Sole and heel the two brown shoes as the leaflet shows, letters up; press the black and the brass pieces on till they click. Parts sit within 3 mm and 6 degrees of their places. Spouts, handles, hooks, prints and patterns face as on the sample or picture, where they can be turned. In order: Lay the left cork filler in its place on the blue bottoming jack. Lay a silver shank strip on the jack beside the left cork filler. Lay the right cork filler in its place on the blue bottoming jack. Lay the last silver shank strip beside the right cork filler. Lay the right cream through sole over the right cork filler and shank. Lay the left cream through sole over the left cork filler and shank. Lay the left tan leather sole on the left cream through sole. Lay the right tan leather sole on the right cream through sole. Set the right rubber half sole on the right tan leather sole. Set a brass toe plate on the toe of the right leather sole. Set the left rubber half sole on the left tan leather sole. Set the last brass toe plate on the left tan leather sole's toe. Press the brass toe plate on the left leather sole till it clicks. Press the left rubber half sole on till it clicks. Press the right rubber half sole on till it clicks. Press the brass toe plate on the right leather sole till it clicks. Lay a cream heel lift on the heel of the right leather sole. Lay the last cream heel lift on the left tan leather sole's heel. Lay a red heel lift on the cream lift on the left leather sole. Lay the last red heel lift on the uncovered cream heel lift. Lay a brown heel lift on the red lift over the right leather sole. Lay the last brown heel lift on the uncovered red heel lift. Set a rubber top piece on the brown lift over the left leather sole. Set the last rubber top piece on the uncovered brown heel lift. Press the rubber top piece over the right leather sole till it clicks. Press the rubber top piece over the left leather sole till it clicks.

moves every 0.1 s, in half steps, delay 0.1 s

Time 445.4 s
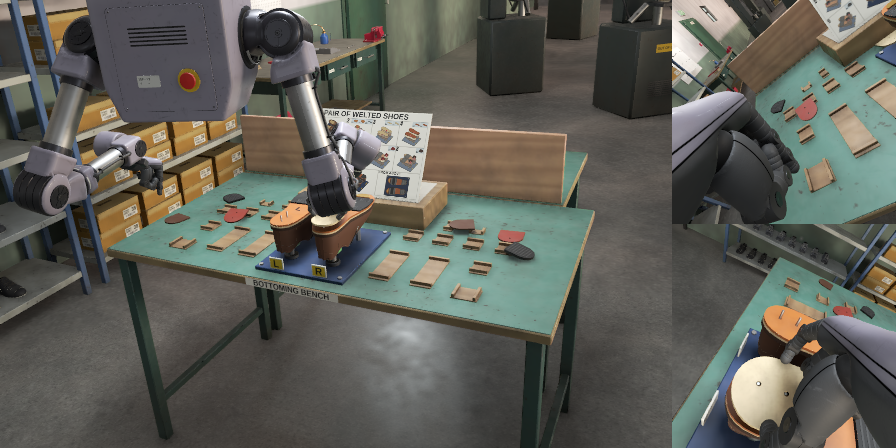C524 R480670656491598481417504556041t515510618i524587619m505545563r488543556l472541551e486622577 L357653684503599515463515408000t521456580i520453625m505456575r489460566l473462560e329610576

R500512500
R500512500
R500510500t502508499i499489499
Rt501503500i500496500
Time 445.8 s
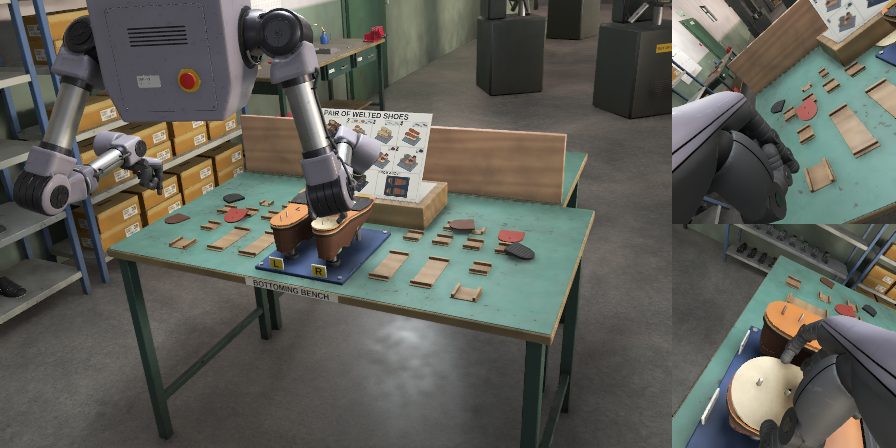C524 R480672656491598481417503556041t515510618i524587619m505545563r488543556l472541551e486622577 L356653684503599515463515408000t521456580i520453625m505456575r489460566l473462560e329610576

Rt500500501i500500501
Rt499499501i500501501
Rt499499502i500502502
Rt499497504i500503504m500499502r500499502l500499502
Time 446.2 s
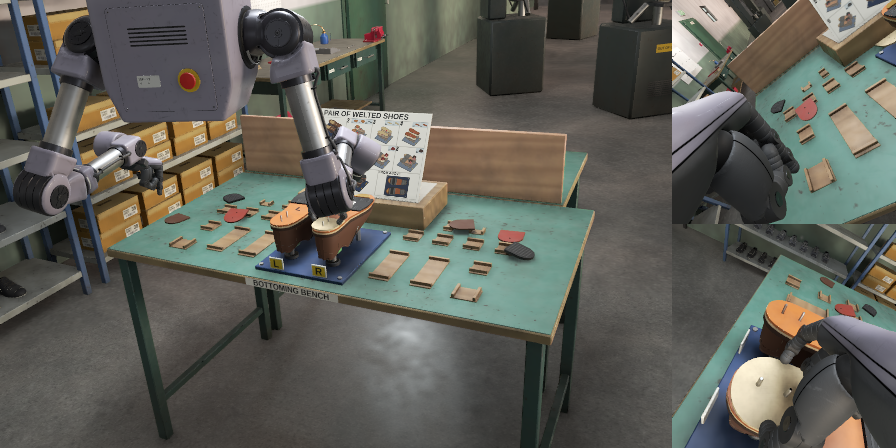C524 R480672656491598481417503556042t515509619i524588620m505545563r488543556l472541551e485622577 L357653684503599515463515408000t521456580i520453625m505456575r489460566l473462560e329610576

Rt500494505i500504506m500499506r500498506l501498505
Rt500492504i500502505r500497506l501498506
R500502500t501493502i500503503m500500506r500498507l500498505
Rt500495500i500502501m500500506r500499505l500499503
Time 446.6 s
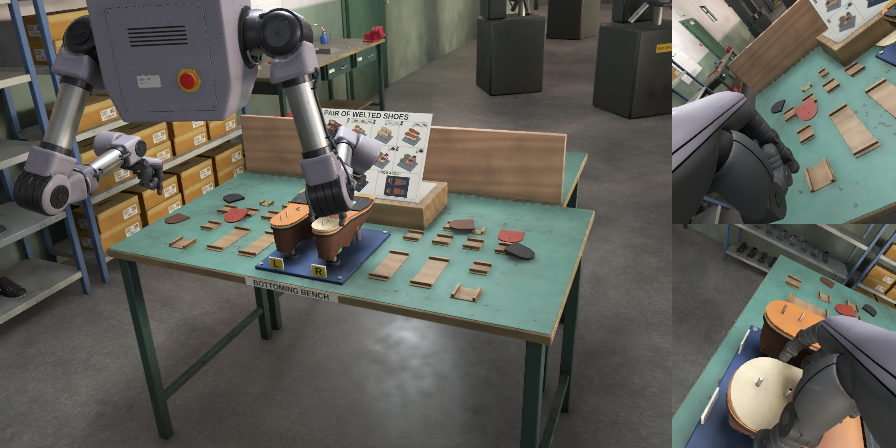C524 R480672656491598481417503556052t515502624i525593626m505544568r489541561l473538556e485622577 L356653684503599515463515408000t521456580i520453625m505456575r489460566l473462560e329610576

Rt500498500l500500502
Ri500499500m500500503r500500502
Rl500500501
Rm500500501
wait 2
R500498500
R500488500
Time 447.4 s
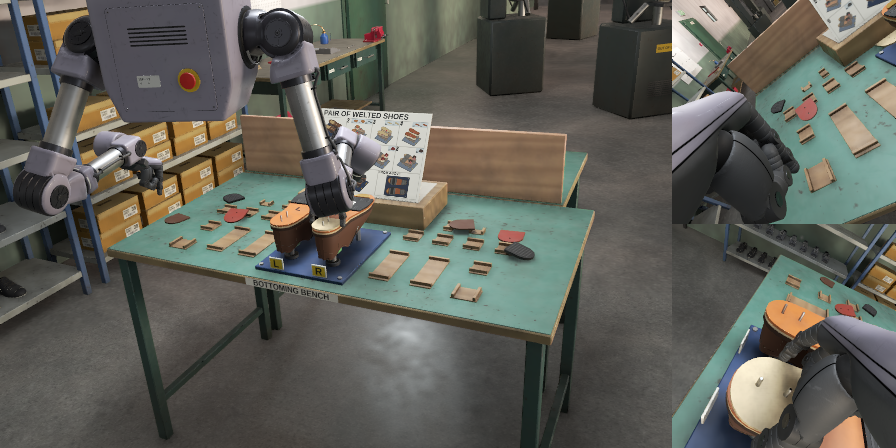C524 R480672656491598481417504556055t515498625i525594626m505544574r489540566l473538559e485622577 L356653684503599515463515408000t521456580i520453625m505456575r489460566l473462560e329610576

R502476502
R508464510
R511458517
R511458519
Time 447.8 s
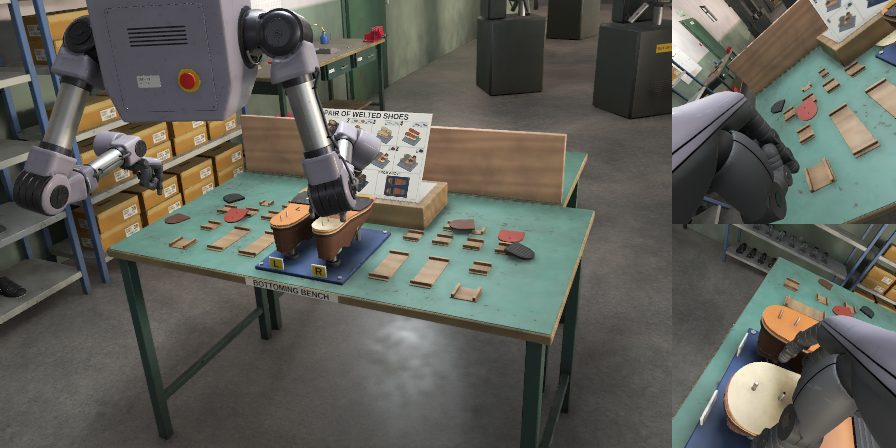C524 R480668657491598481417504556055t515498625i525594626m505544574r489540566l473538559e487622577 L356653684503599515463515408000t521456580i520453625m505456575r489460566l473462560e329610576

R509468514
R504482508
R502494504
hold
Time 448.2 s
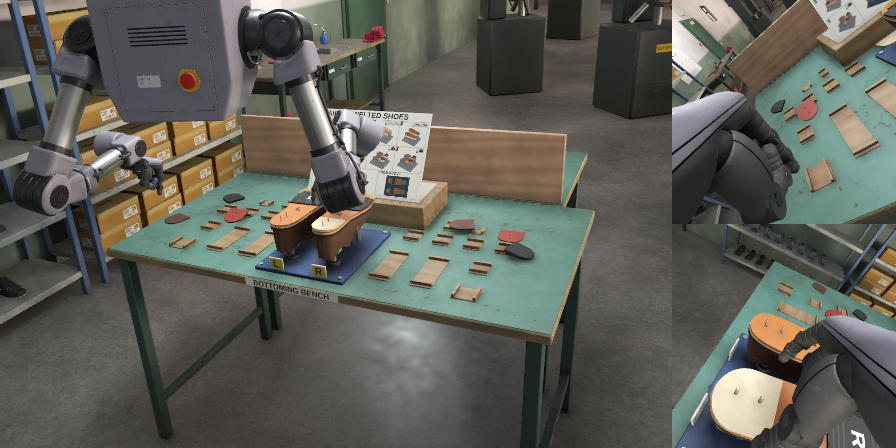C524 R482660660491598481417504556055t515498625i525594626m505544574r489540566l473538559e492622580 L357653684503599515463515408000t521456580i520453625m505456575r489460566l473462560e329610576

hold
Lt500500502i500497501
Lt499502517i501483504
Lt497519538i503466505
Lt495542541i505451500
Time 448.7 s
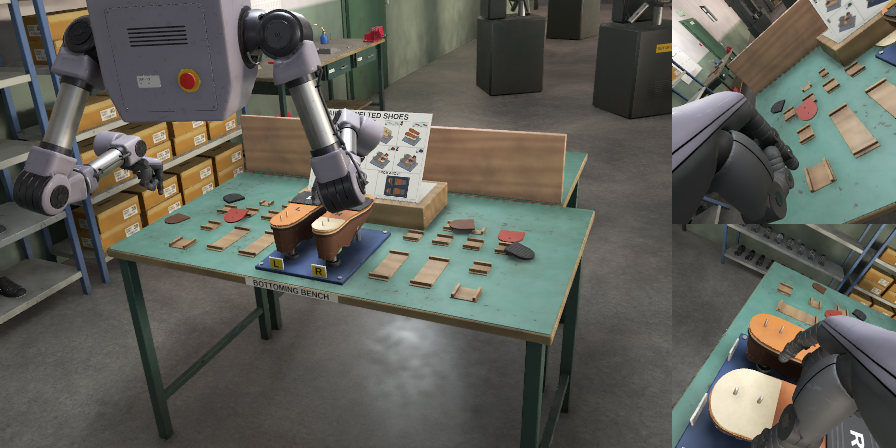C524 R482660660491598481417503556055t515498625i525594626m505544574r489540566l473538559e492621580 L356653684503599515463515408000t520456590i521445627m505456575r489460566l473462560e329610576

Lt496552525
Lt497540507
Lt499519498i501486496
Lt499507498
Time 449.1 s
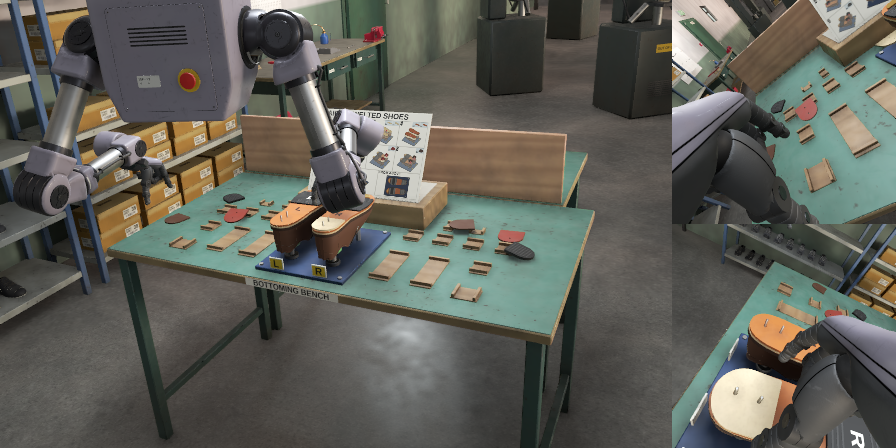C524 R482661660491598481417503556055t515498625i525594626m505544574r489540566l473538559e492621580 L357653684503599515463515408063t515508624i525404627m505456575r489460566l473462560e329610576

hold
B500498499
Lt500501500 B502492494
B505484486
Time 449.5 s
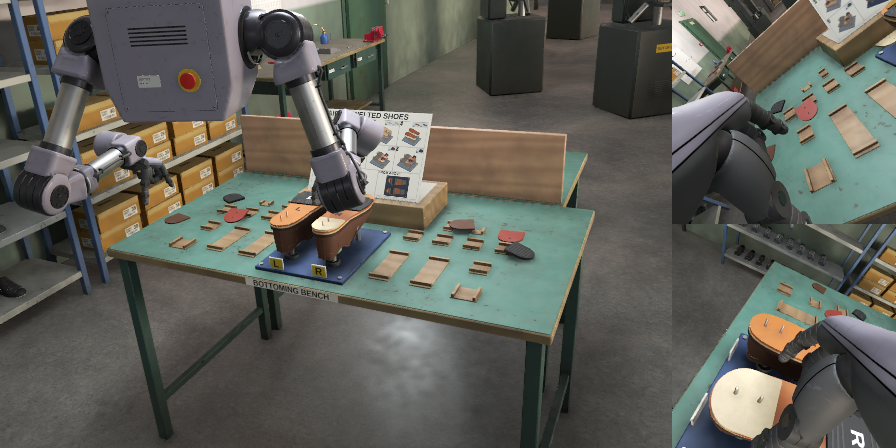C524 R483661660491598481417503556055t515498625i525594626m505544574r489540566l473538559e492621580 L357653684503599515462515409069t515512623i525400626m505456575r489460566l473462560e329610576

B509474478
B511464470
B513456463
B515448456
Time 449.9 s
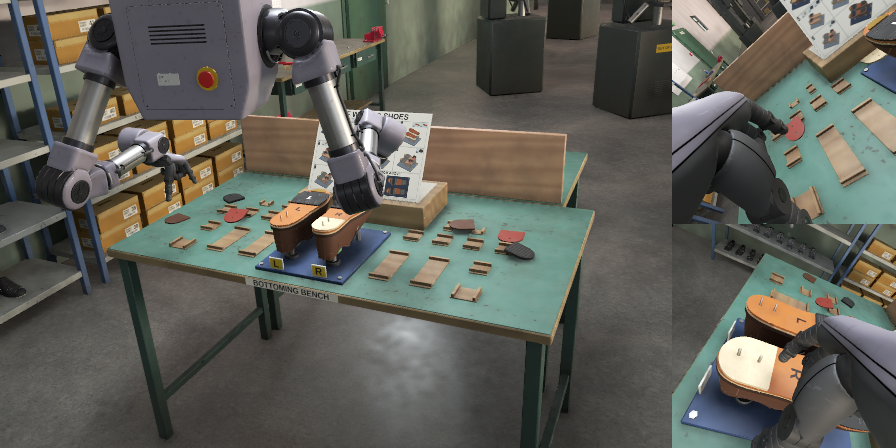C524 R500661656490598482422503562055t515498625i525594626m505544574r489540566l473538559e502622577 L377652689504599515456515412069t515512623i525400626m505456575r489460566l473462560e339610582

B516443452
B517438449
B518437447
B519435445
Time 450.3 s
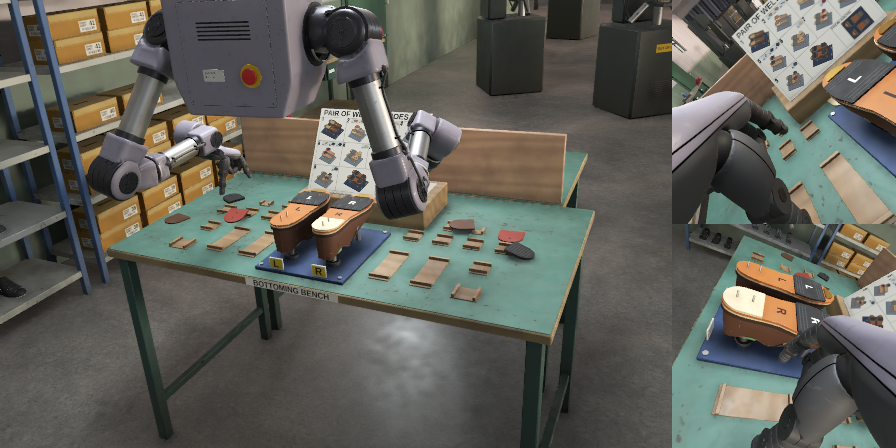C524 R535661643487598483432503573055t515498625i525594626m505544574r489540566l473538559e523621565 L418653694506599514443515419069t515512623i525400626m505456575r489460566l473462560e363610594

B518435445
B517436447
B517441450
B516446454
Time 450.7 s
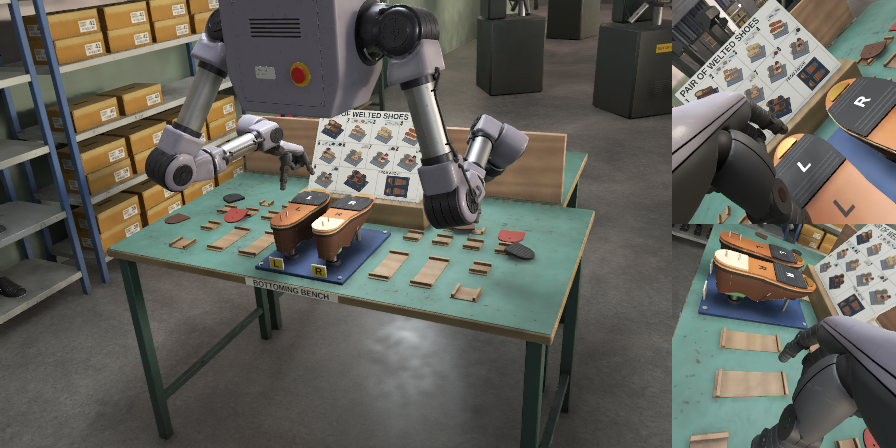C524 R574660621484598486446503584055t515498625i525594626m505544574r489540566l473538559e551621544 L468653692509599513430515431069t515512623i525400626m505456575r489460566l473462560e400610604

B514451459
B512457464
B510467472
B508476480
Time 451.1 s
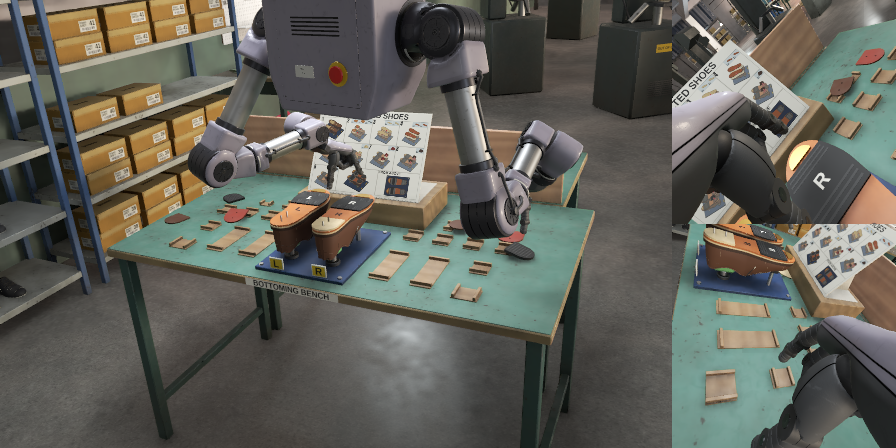C524 R594660605483598487455504589055t515498625i525594626m505544574r489540566l473538559e562621532 L496653687510599512423515438069t515512623i525400626m505456575r489460566l473462560e417610606

B505485487
hold
hold
hold
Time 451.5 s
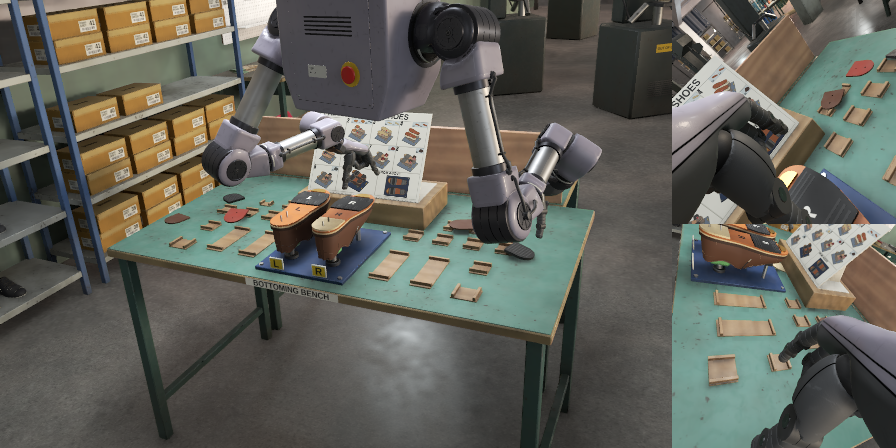C524 R599661600482598488458503591055t515498625i525594626m505544574r489540566l473538559e567621527 L504653685510599512421515441069t515512623i525400626m505456575r489460566l473462560e425610607

hold
hold
hold
hold
R504496494502510498500 L498502508500490500500t500493502i500499500
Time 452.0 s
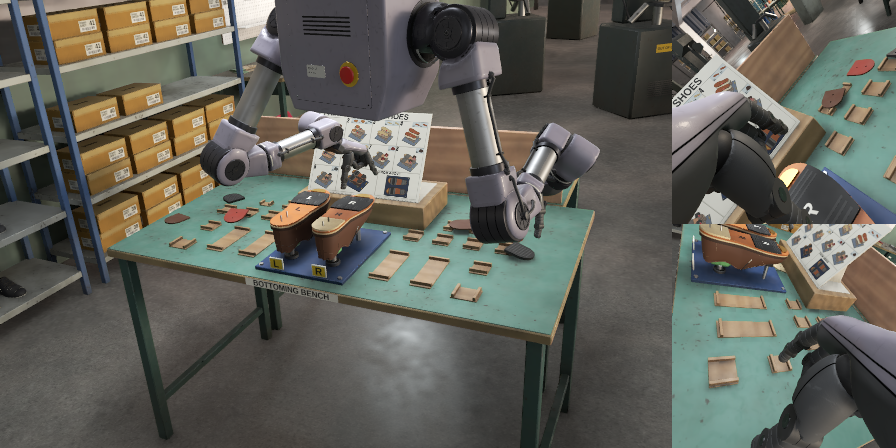C524 R599661601482598488458503590055t515498625i525594626m505544574r489540566l473538559e567621527 L504653686510599511421515441069t515512623i525400626m505456575r489460566l473462560e424610607

R509494488506522496500 L493506520498480502500t500491502i500503500
R513492481508534494500 L489510528498470502500i499506499
R515490479510544492500 L486510539498458502500t500495500i499508499
R517486475513554489500 L484514547498448502500t500497499i500502499
